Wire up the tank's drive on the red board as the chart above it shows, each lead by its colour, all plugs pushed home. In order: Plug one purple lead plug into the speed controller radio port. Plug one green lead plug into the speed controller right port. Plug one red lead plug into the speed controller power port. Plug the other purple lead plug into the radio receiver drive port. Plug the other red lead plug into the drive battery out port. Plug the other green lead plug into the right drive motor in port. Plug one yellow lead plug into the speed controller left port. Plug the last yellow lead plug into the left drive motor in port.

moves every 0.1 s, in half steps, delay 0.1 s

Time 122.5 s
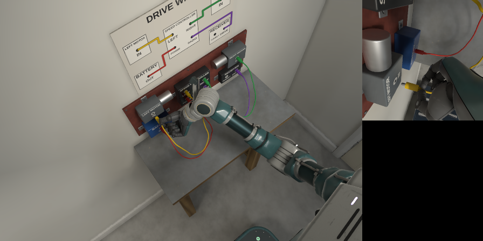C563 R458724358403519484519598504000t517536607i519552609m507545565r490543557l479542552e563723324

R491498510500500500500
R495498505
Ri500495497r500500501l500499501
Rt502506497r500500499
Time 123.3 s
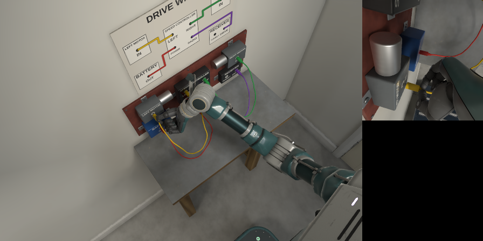C563 R456724360403519484519598504000t516536607i519552608m507545564r490542556l478541551e562722325

Rt502510495
R497496503500500500500t502513493i500488492
R496494507t502514492i499487491
R496494507
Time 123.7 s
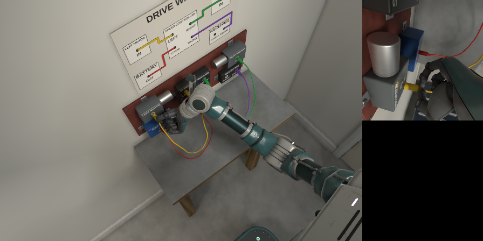C563 R456724361403519484519598503000t516537607i521553609m507545563r490543556l478541551e561721325

R496496507
R494496509
R492496512
R492496514
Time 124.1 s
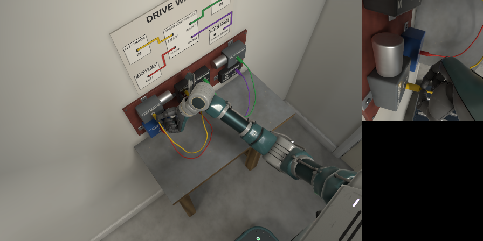C563 R456724361403520483519598503000t515537606i519553608m507545563r490543556l478541551e561720326

R490494516
hold
hold
hold
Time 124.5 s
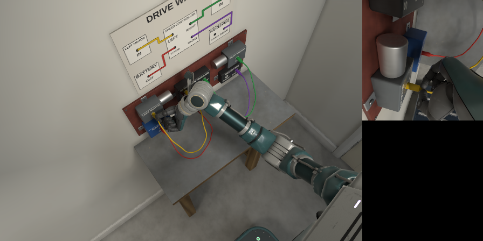C563 R455724362403520483519598503000t515537606i519553608m507545563r490543556l478541551e560720326

hold
hold
R497498503
R499500498
R499500496
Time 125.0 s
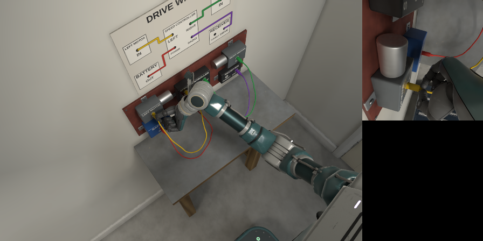C563 R455724362403519484519598503000t515537606i519552608m507545563r490543556l478541551e560720326

R502500494
R501498496t503508495i501493495m500500502r500499502l500499501
R499498498t503499498i500504498m500500505r500499504l500499503
Rt502492500i499512500m500497508r500496507l500499505
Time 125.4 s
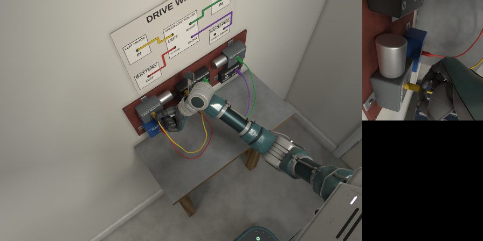C563 R455724362403519484519598503000t515537606i519553608m507545564r490543557l478541552e561721326

R502498499t502491501i498513500m499499509r500498508l501499504
R511498499t501490502
R525494500t501496501i500502500m500501504l500500502
R552482493t499495500i499505500l500500502
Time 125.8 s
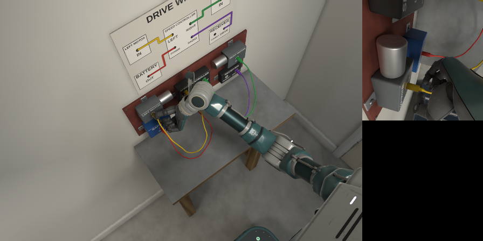C563 R456724362403519484519598503011t518528607i518565607m506543573r490540565l479540556e561721326

R575468483t499495500i499506500m500500501
R587452461500498500500l500500502
R591444440t500498500e563516496
R589442424e562514492
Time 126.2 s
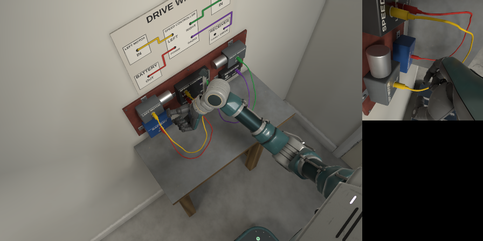C563 R473716358403519484519598504020t517522607i517571608m506543574r490540566l478540559e575725325

R582448419l501499501
R563464426
R542480443
R521492468
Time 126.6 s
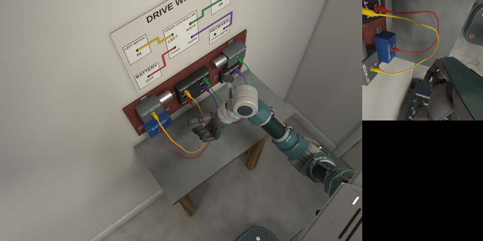C563 R489707343403519484519598504020t517522607i517572608m506543574r490540566l479539560e584728322

R506498487
hold
R499498496
hold
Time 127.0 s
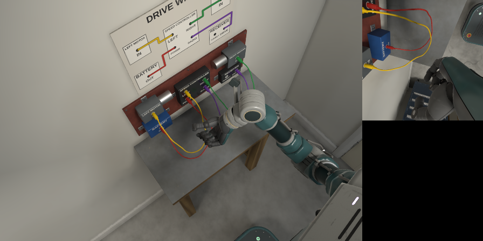C563 R491706341403519484519598503020t517522607i517572608m506543574r490540566l479539560e585728321

hold
hold
R499498496
hold
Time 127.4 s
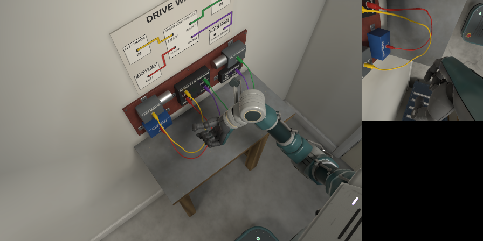C563 R491706341403519483519598503020t517522607i517572608m506543574r490540566l479539560e585728321

hold
hold
hold
hold
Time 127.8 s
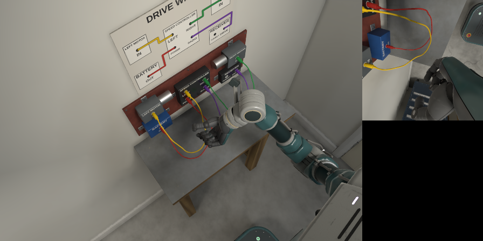C563 R491706341403519483519598504020t517522607i517572608m506543574r490540566l479539560e585728321

done
